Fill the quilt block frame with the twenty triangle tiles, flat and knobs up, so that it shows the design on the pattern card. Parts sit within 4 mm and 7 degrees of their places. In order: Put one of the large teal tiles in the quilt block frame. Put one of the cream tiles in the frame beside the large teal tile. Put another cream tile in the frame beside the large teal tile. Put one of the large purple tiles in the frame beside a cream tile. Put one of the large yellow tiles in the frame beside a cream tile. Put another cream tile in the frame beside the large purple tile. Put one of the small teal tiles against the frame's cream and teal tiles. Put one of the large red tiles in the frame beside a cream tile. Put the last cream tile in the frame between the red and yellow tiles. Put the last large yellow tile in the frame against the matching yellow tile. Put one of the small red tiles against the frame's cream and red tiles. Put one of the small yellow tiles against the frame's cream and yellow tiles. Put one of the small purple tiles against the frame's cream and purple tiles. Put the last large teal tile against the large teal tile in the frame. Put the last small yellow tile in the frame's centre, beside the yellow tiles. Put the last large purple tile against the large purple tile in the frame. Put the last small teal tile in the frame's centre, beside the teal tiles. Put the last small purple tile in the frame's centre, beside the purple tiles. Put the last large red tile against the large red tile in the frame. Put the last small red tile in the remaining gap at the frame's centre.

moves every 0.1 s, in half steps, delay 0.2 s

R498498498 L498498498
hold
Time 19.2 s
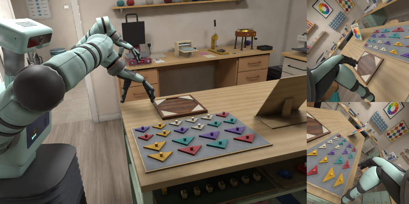C524 R482575429500600500600500501081t513490603i518589604m503590605e441536355 L467564527500600499400500499081t513510603i520411604m505410605e393556568

L496496498i501500500
L496496498m501500500
Li502500500m502500500
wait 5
R496492498 L496492498
R496482496e492482500 L494482498e502490500
R496470496500500498500e486466503 L494472498500500498500e498476500
R492460498e482454503 L492460498e500466500
R492454498e482450505 L492454498e504462500
R496448498e480446505 L496446498e508460498
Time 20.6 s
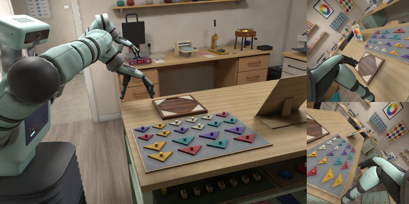C524 R482570429500600499600500501081t513490603i518589604m503590605e439532355 L467560527500600499400500499081t513510603i520411604m505410605e393553568

R500448498e482450507 L500448498e512462497
R502452498e484454505 L500452498e508462498
R500456498e486456505 L500456496e502460498
R498460498e488458503 L498460496e500462498
R496460496e488458503 L496458498e500462498
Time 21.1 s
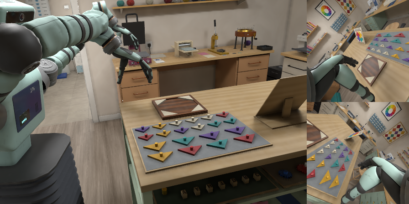C524 R482557429500600500600500501081t513490603i518589604m503590605e434517357 L466547527500600499400500499081t513510603i520411604m505410605e393542568

R496458496e488458505 L498456498e500460498
R498460498e490460505 L498458498e502462498
R500460498e490460505 L500458498e500460498
R500458498e490458505 L500458498e500460496
R500458496e490458505 L498456496e502460496
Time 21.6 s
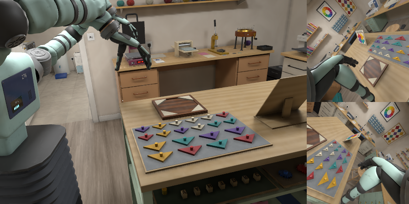C524 R481546429500600499600500501081t513490603i518589604m503590605e430505358 L466536527500600499400500499081t513510603i520411604m505410605e393530567

R498458498e492458504 L498456496e500460496
R498458498e492460504 L498458496e500460498
R498462498e494460504 L500462498e500460498
R498460498e494458504 L500458498e500458498
R500456496e492454504 L500454498e500454496
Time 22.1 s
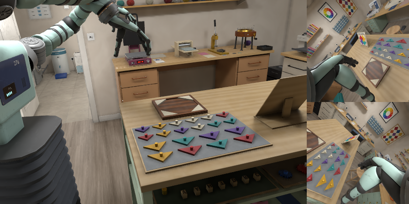C524 R482534429500600499600500501081t513490603i518589604m503590605e427491360 L466524527500600499400500499081t513510603i520411604m505411605e392517566

R500456496e492456504 L500456496e500454496
R500462498e494460504 L498462496e498458498
R498472498e498464504 L498470498e496462500
R498482498e498474502 L498480498e498472500
R500492498500500502500e500488502 Le498488498
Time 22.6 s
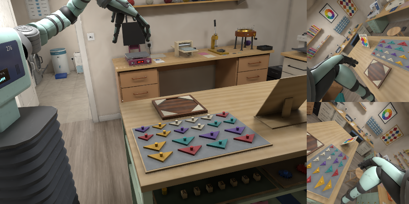C524 R482524429500600500600500501081t513490603i518589604m503590605e425481361 L467514527500600499400500499081t513510603i520411604m505410605e391507566

L500498498
hold
R498494496
L496494496500500500500
hold
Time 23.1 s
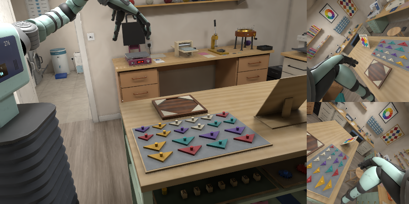C524 R483524429499600499600501501081t513490603i518589604m503590605e425477361 L467513527500600499400500499081t513510603i520411604m505410605e390503566

B502500495
B504501485
B507502475
B510503466
B513504456
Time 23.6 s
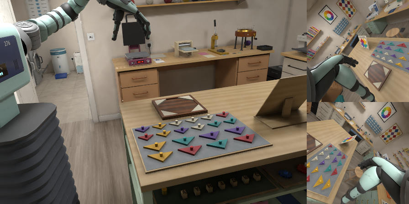C524 R483523424500600499600500497081t513490603i518589604m503590605e423477359 L472513522500600499400500503081t513510603i520411604m505410605e398503565

B516504447
B519504440
B520504434
B521505429
B523505425
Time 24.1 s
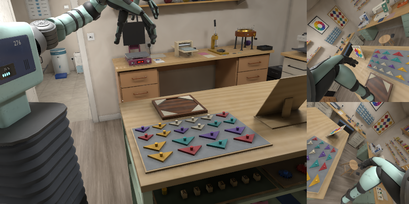C524 R487523403499600500598501479081t513490603i518589604m503590605e417477351 L494513502500600499402500521081t513510603i520411604m505410605e424503558

B524505423
B524505421
B523505422
B523505424
B522505427
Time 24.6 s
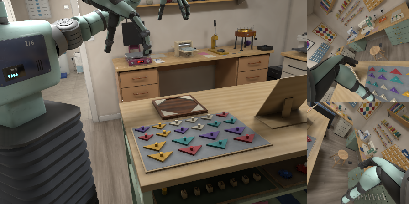C524 R484523369499600500587501451081t513490603i518589604m503590605e402477339 L519513461500600499413500549081t513510603i520411604m505410605e468503536

B521504431
B519504437
B517504445
B514503453
B511503461
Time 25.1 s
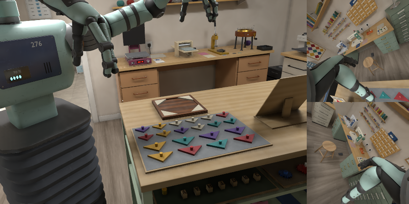C524 R473523339499600500572501430081t513490603i518589604m503590605e385477332 L531513419499600499428500570081t513510603i520411604m505410605e502503504

B508503471
B506502481
B503500492
hold
hold
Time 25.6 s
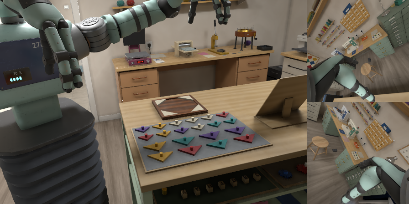C524 R465523328499600500563501422081t513490603i518589604m503590605e377477331 L533513401499600499437500578081t513510603i520411604m505410605e515503486

hold
hold
hold
hold
hold
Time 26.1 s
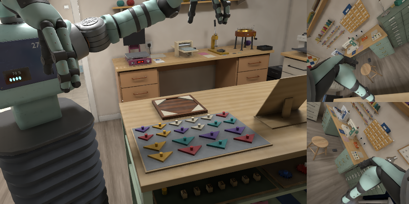C524 R465523328499600500563501422081t513490603i518589604m503590605e377477331 L532513401500600499437500578081t513510603i520411604m505410605e515503485

hold
hold
E512506
E536518
R497498500 E568534
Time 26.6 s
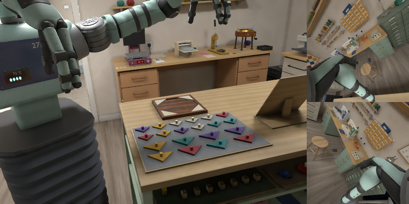C524 R465523328499600500563501422081t513490603i518589604m503590605e377477331 L532513401499600499437500578081t513510603i520411604m505411605e515503485

E599550
E625564
E642572
E648575
E642572
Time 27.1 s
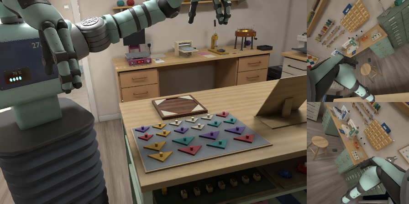C524 R465523328499600500563501422081t513490603i518589604m503590605e377477331 L532513401499600499437500578081t513510603i520411604m505410605e515503485

E626564
E599550
E565533
hold
hold
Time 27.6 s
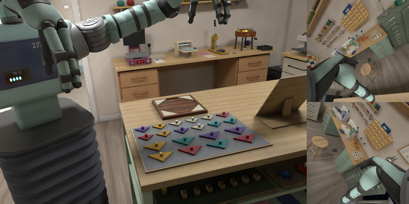C524 R465523328499600500563501422081t513490603i518589604m503590605e377477331 L532513401499600499437500578081t513510603i520411604m505410605e515503485

hold
hold
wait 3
L496500499
L495508496502506499500
L492520493508516500500e509520490
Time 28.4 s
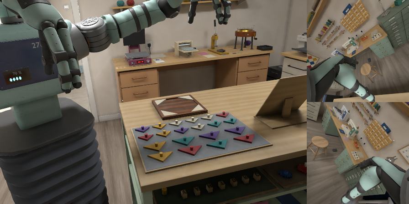C524 R465523328499600500563501422081t513490603i518589604m503590605e377477331 L532513401499600499437500578081t513510603i520411604m505411605e515503485

L488538490513526499500e514532481
L485554487515534500500e516548480
L485570487515540500500e516560480
L483582493514546502500e516576482
L483592501511552505500e510594488
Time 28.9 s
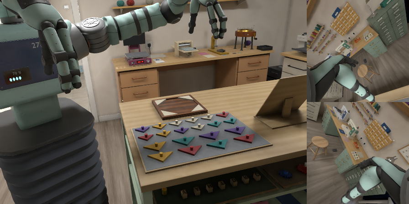C524 R465523328499600500563501422081t513490603i518589604m503590605e377477331 L531522399500600507452494588081t513510603i520411604m505410605e518510482

L486600513508554509500e502610494
L488606526504552509500e490616507
L492612541498548508500e475620522
L494612557493542508500e460620536
L496610572491536508500e447612547
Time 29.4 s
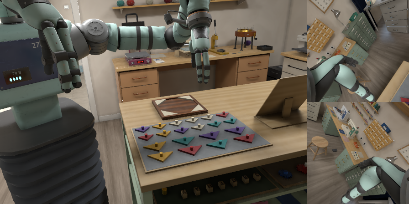C524 R465523328499600500563501422081t513490603i518589604m503590605e377477331 L528549401501599515499485599081t513510603i520411604m505410605e519536481

L496606584490528505500e436600554
L498598595491520504500e426584560
L496586601493514502500e422568561
L493574598494510498500
L490562591497506497500
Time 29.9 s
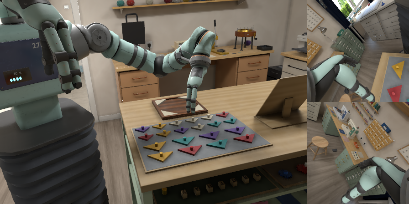C524 R465523328499600500563501422081t513490603i518589604m503590605e377477331 L528580421498600504530497595081t513510603i520411604m505410605e502566496

L489548580
L489532561501502498500
L491516537
L496506515
hold
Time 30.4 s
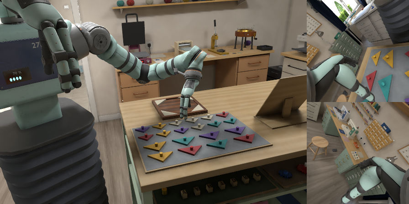C524 R465523328499600500563501422081t513490603i518589604m503590605e377477331 L526596445500600499535501594081t513510603i520411604m505410605e484575509

hold
hold
hold
hold
L496494501
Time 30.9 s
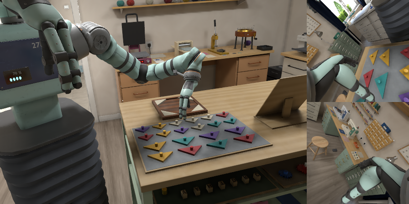C524 R465523328499600500563501422081t513490603i518589604m503590605e377477331 L526597446500600500535500594081t513510603i520411604m505410605e483575510

L496492501
L496494499
L496496499
hold
hold
L496502501t500496501i500508501m500505500
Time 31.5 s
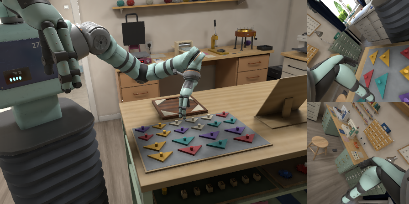C524 R465523328499600500563501422081t513490603i518589604m503590605e377477331 L525596446500600500535500594081t513510603i520411604m505410605e483575510

L496508501500502500500t500490501i500513501m500511500
L496514501500504500500t500488501i500513500m500512500
L498518499501506498500t500487500i500511500m500512500
L498524499501508498500t500489500i500512500m500512500e494518484
L496528499500510500500t500488500i500512500m500512500
L496530499500510500500t500488500i500512500m500512500
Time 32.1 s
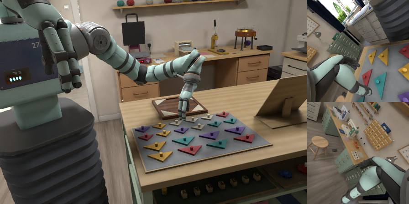C524 R465523328499600500563501422081t513490603i518589604m503590605e377477331 L525600446500600500538500593060t513498605i520427605m505424605e482577509

L496530501500508500500t500489500i500505500m500512500
L496530501500508500500t500490500i500505500m500505500
L496530501501510498500t500497500i500504500m500505500
L496530501501510498500t500499500i500501500m500501500
L496528499500508500500t501492498i500504499m500506499
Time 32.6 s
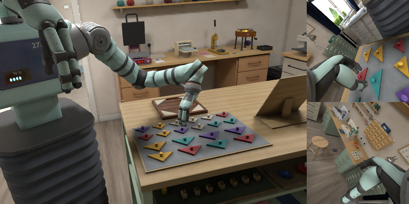C524 R465523328499600500563501422081t513490603i518589604m503590605e377477331 L525609446500600500546500589028t513481605i520441605m505441605e480581506

L496524499500506500500t500498500i500501500m500501500e493516481
L496520499500506500500t500493498i500504499m500503499
L498514501t499502500i500499500m500499500
L498508501501502498500
L496502501501502498500t500503501
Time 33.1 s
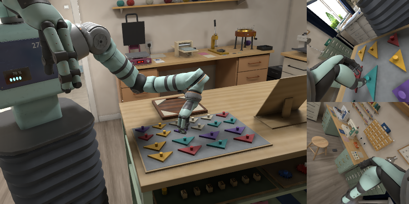C524 R465523328499600500563501422081t513490603i518589604m503590605e377477331 L524618446500600500552500585018t513476604i520445605m505445605e478584502

hold
L498496499
hold
hold
hold
L498508499
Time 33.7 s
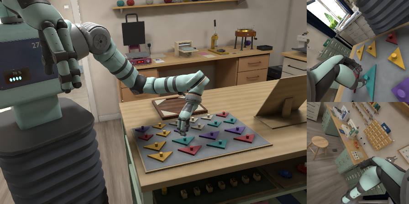C524 R465523328499600500563501422081t513490603i518589604m503590605e377477331 L524619446500600500553500585021t513477604i520444605m505444605e478585501

L496520499
L496524499
L496524499t500498500i500501500m500501500
L498516499t500496499i500501500
L498510501t500495499m500502500
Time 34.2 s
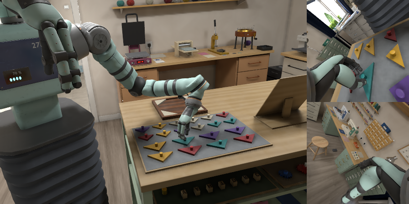C524 R465523328499600500563501422081t513490603i518589604m503590605e377477331 L524625446500600500553500585020t513477604i520444605m505444605e476587499

Lt500496500i500503500m500504500
Li500504500m500504500
Lm500504500
Lt500497500i500504500m500504500
Lt500497500i500504500m500504500
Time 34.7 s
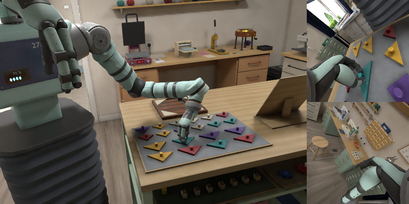C524 R465523328499600500563501422081t513490603i518589604m503590605e377477331 L524627446500600500553500585012t513472604i520448605m505448605e476588498

Lt500496500i500504500m500505500
Lt500501500i500504500m500505500
Lt500498499i500501499m500500499
Lt500494498m500500499
Lt500495499
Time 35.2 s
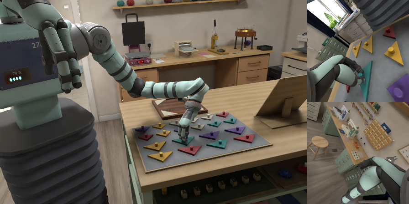C524 R465523328499600500563501422081t513490603i518589604m503590605e377477331 L524626446500600500553500585006t513471605i520452605m505454606e476588498

Lt500496499i499501500m500501500
L498494499i499502500
L498484499m500502499
L497472503
L495462517500496500500
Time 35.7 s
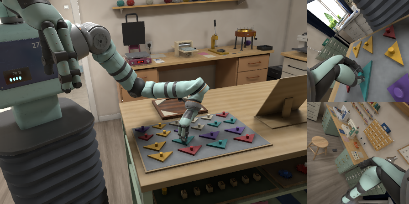C524 R465523328499600500563501422081t513490603i518589604m503590605e377477331 L524625446500600500553500585005t513469604i520451605m505453605e476587499

L492458533500492500500e493486531
L488468557500486500500
L486480577500482500500t500496499i500503499
L485488594500478500500
L484494606500474500500e441488547
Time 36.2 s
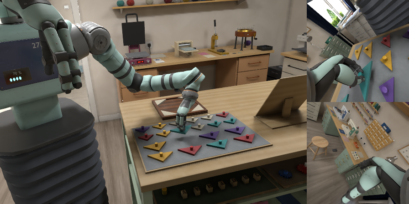C524 R465523328499600500563501422081t513490603i518589604m503590605e377477331 L523618456500600500546500589005t513469604i520451605m505453605e474584506

L482498611500474500500e438490540
L482498611500474500500e443486538
L482498611500474500500e449484533
L482498611502474501500e452482528
L482498611502474501500e459482526
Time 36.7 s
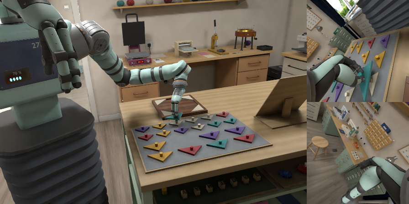C524 R465523328499600500563501422081t513490603i518589604m503590605e377477331 L519617488501600499521501598005t513469604i520451605m505453605e455579521

L482498611502472501500e467482522
L483498610502472501500e472482519
L483496610500474500500e480482517
L482498611500474500500
L483500610502474501500
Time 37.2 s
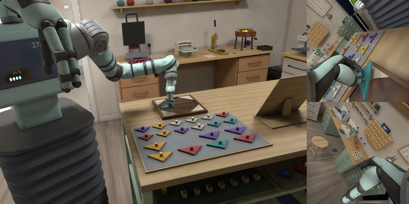C524 R465523328499600500563501422081t513490603i518589604m503590605e377477331 L514617519500600499495501600004t513469604i520451605m505453605e446574527

L485502596502476501500
L487506580502480501500
L492508556502486499500
L495510532502492499500t501495499
L496506513
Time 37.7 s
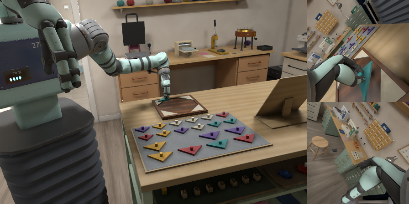C524 R465523328499600500563500422081t513490603i518589604m503590605e377477331 L511618544500600499475501597004t513469604i520451605m505453605e446569531

hold
L499496498502500501500
hold
L500498500
L500508500500496500500
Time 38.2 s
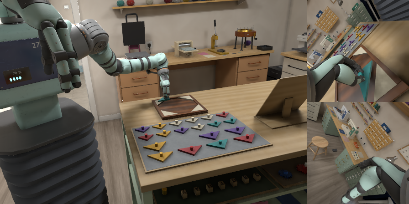C524 R465523328499600500563501422081t513490603i518589604m503590605e377477330 L511619545500600500474500596004t513469604i520451605m505453605e447570530

L501516498500494500500
L501518498500496500500e510518486
L498518499e508516488
L496514499
L496508501
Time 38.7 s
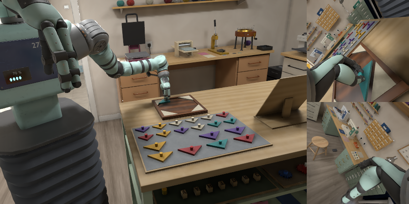C524 R465523328499600500563500422081t513490603i518589604m503590605e377477331 L511624545500600499471501596004t513469604i520451605m505453605e448572529

L495502503
L493500502
hold
L496498501
hold
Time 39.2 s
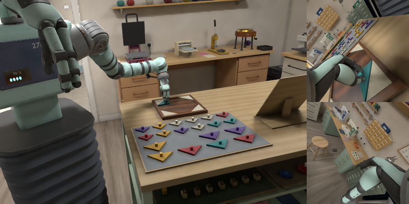C524 R465523328499600500563500422081t513490603i518589604m503590605e377477331 L510626546500600500471500596004t513469604i520451605m505453605e448573528

L498498499t501497499
L498498499t500499500i500501500m500501500
Lt500501500i500499500m500499500
Lt500501500i500498500m500498500
Lt500502500i500498500m500498500
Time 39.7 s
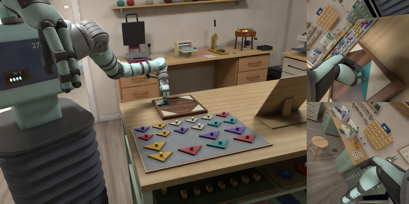C524 R465523328499600500563501422081t513490603i518589604m503590605e377477331 L510626546500600500471500596005t513470605i521451605m505453605e448573528

Lt500502500i500497500m500497500
Lt500504500i500497500m500496500
Li500498500
Lm500497500
hold
Lt500501500
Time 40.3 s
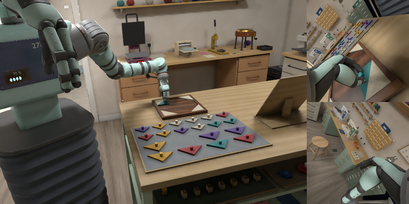C524 R465523328499600500563500422081t513490603i518589604m503590605e377477331 L510626546500600500471500596014t513474605i521447605m505448605e448573528

L498488499
L498478499
L499470498
L499466496
L501468484
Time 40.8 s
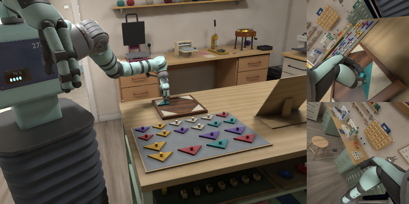C524 R465523328499600500563501422081t513490603i518589604m503590605e377477331 L510623546500600500471500596016t513475605i521447605m505446605e447572529

L502476465500502500500
L506484442500504500500
L510488422498506499500t500503500i499497500m500498500
L513494404498508499500e492526477
L515496392498508499500t500502500e498532472
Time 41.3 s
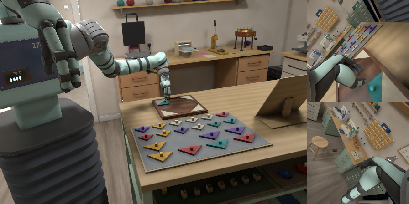C524 R465523328499600500563500422081t513490603i518589604m503590605e377477331 L511617536500600501473499596016t513475605i521447605m505446605e443571529

L516498386498508499500i500499500e503530474
L517498384498508499500e510528474
L517496384498508499500e516526473
L516498388498508499500e521526471
L512502401498508499500e523526469
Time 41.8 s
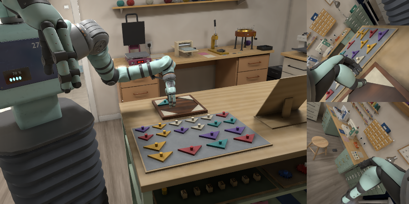C524 R465523328499600500563501422081t513490603i518589604m503590605e377477331 L516617507500600501480499598021t513477605i520444605m506444605e443579523

L509506417498508499500e523524471
L506510442e517520476
L504508464498502499500e511514482
L501504484e505508489
hold
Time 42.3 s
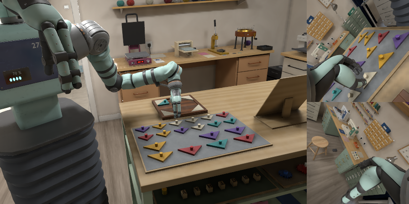C524 R465523328499600500563501422081t513490603i518589604m503590605e377477331 L520619484500600500486500599021t513477605i520444605m506444605e448586515

hold
hold
L498506501
L499516504
L499522502
L498522501t500498500i500502500m500501500
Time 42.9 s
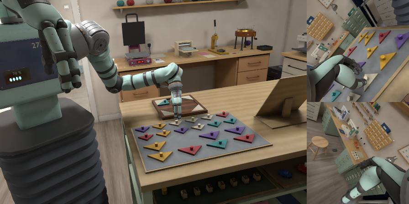C524 R465523328499600500563501422081t513490603i518589604m503590605e377477331 L520621483500600500486500599021t513477605i520444605m506444605e448587514

L498516501t500495499m500502500
L498508499t500498500
L496502499t500496500i500505500m500505500
hold
Lt500496500i500505500m500505500
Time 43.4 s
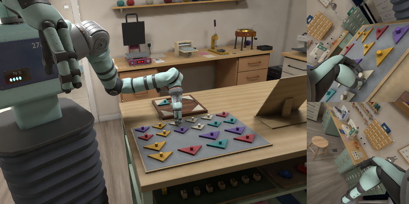C524 R465523328499600500563501422081t513490603i518589604m503590605e377477331 L520626484500600500486500599016t513474604i520445605m505446605e448589511

Lt500496500i500505500m500505500
Lt500496500i500505500m500505500
Lt500499500i500506500m500505500
Lt500497499i500501499m500501499
Lt500493498i499502499m500501499
